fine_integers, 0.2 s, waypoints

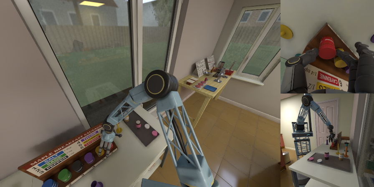R 396 563 116, -4 22 -97, -100 -5 3, 50, tips 0 -38 175, 30 95 176, 0 35 178, -30 95 176. Base. Camera 27 219 929, 81 14 -57, 17 -99 0
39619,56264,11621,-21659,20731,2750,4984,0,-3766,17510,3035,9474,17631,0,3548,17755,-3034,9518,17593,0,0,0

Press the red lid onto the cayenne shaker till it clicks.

39596,56239,11340,-21657,20726,2749,5059,0,-3866,17510,3034,9601,17635,0,3563,17751,-3034,9639,17600,24,1,1
